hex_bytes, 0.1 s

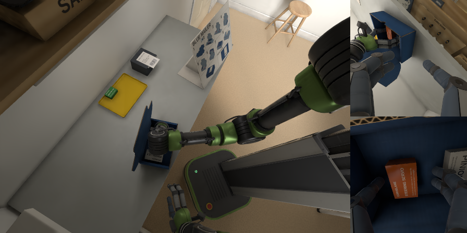R -11 793 207, -7 100 1, -21 0 -98, 86, tips 0 -54 145, 12 49 146, -12 49 146. L 47 687 -42, -29 64 71, -14 71 -70, 52, tips 0 35 146, 12 -33 146, -12 -34 147. Base. Camera 1617, 8 92 38, 100 -9 0

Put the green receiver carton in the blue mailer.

7FB8057DE80080080057980080C7FF800800800800800800800800800800800800978800800800800800800800800800800800800
